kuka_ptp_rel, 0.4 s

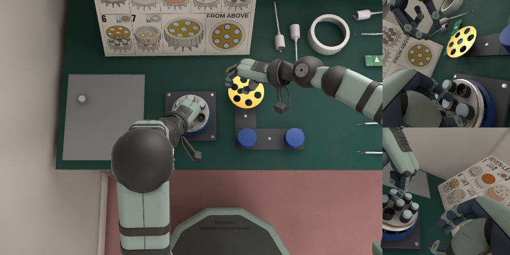R joints 116 19 38 90 -8 -19 -50, 534 19 131, -16 33 -93, 56 81 19, 17, tips 12 25 104, 20 55 105, 5 55 105, -9 34 55. L joints 140 -2 -3 126 -22 19 -31, 459 135 85, 0 0 -100, -87 50 0, 15, tips 13 -20 105, 13 -58 105, 6 -36 60, -8 -34 54. Torso joints 662. Base. Camera 202 140 1106, 23 -1 -97, -1 -100 1

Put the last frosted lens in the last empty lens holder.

R: PTP_REL {A1 -0.08, A2 -0.01, A3 0.00, A4 -0.14, A5 -0.03, A6 -0.10, A7 0.00}
R: GRIP(17.5)
L: PTP_REL {A1 0.36, A2 7.49, A3 -8.30, A4 -3.60, A5 -1.06, A6 -4.51, A7 -2.14}
L: GRIP(17.2)
L: SET_thumb({thumb_x -0.1, thumb_y 1.6, thumb_z 0.0})
L: SET_index({index_x -1.0, index_y -1.7, index_z 0.0})
L: SET_middle({middle_x -1.0, middle_y 0.1, middle_z 0.3})
L: SET_ring({ring_x 0.0, ring_y -0.1, ring_z 1.1})
